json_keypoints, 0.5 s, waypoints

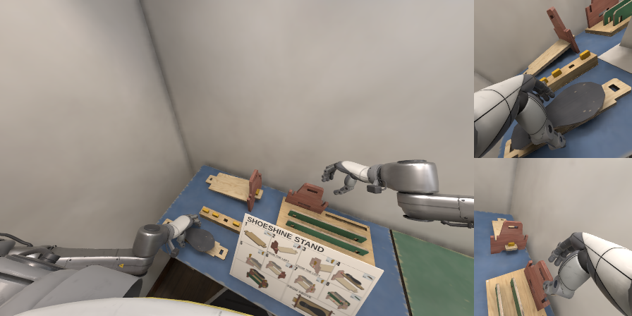R 552 -264 303, 1 16 -99, 88 47 8, 42, tips 14 22 134, 24 79 136, 6 80 135, -11 80 131. L 344 270 58, -2 -10 -99, -98 22 0, 84, tips 10 0 134, 24 -101 135, 6 -102 135, -11 -101 132. Base. Camera 134 17 804, 69 14 -71, 20 -98 0
{"right": {"points": [551.5, -283.1, 421.4, 525.2, -278.5, 300.4, 579.5, -249.2, 305.5], "thumb": [13.9, 21.6, 133.7], "index": [24.5, 79.4, 135.8], "middle": [6.2, 79.8, 135.3], "ring": [-11.4, 80.4, 131.5]}, "left": {"points": [346.5, 282.3, 177.3, 293.0, 282.0, 57.9, 394.8, 258.9, 58.0], "thumb": [10.4, -0.5, 133.8], "index": [24.4, -100.6, 135.4], "middle": [6.4, -101.7, 135.1], "ring": [-11.4, -101.5, 131.7]}, "base": [0.0, 0.0, 0.000]}

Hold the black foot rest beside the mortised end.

{"right": {"points": [551.4, -283.1, 421.4, 525.0, -278.5, 300.4, 579.5, -249.1, 305.6], "thumb": [13.4, 21.8, 133.6], "index": [24.4, 79.0, 135.3], "middle": [6.2, 79.3, 135.3]}, "left": {"points": [346.3, 282.6, 136.9, 294.6, 281.9, 17.3, 393.3, 259.7, 17.6], "thumb": [10.5, -2.4, 133.8], "index": [24.4, -99.6, 135.6], "middle": [6.4, -99.9, 135.1], "ring": [-11.4, -99.8, 131.7]}}
